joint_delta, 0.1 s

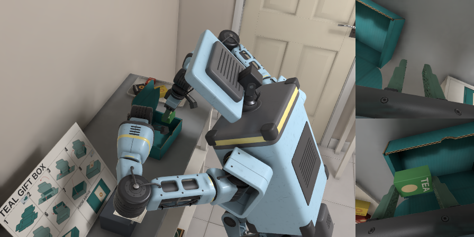R joints 145 27 -101 116 -88 80 -96, 477 -76 969, 31 1 -95, -6 100 -1, 59. L joints 135 52 -88 120 101 -83 83, 461 180 981, 14 -20 -97, -23 95 -23, 30. Torso joints 351. Base. Camera -81 1048 1975, 32 -70 -63, -89 -45 5

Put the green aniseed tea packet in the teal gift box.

R504412502451512494542498 L501500501500501499500500 B500500500
